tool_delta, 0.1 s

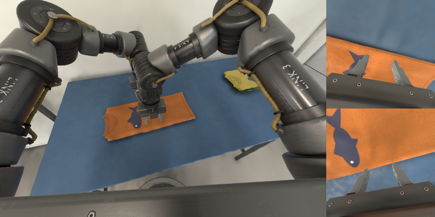R -46 492 306, 0 100 0, 97 0 23, 59. L -109 493 477, 0 100 -1, 95 0 32, 59. Base. Head -3 53. Camera 1365, 0 80 61, 100 0 0

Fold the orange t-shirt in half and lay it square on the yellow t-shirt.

R500493501500500495500 L500502501500500504500 B500500500
